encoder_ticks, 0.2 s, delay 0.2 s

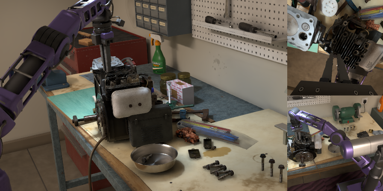R joints -34 57 30 29 -25 95 -143, 518 451 254, 3 4 -100, 19 -98 -3, 12. Torso joints 117. Camera 34 -1009 663, 37 87 -32, 91 -41 -7
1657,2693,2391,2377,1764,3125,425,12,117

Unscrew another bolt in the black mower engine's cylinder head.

1657,2688,2380,2385,1772,3118,512,27,117
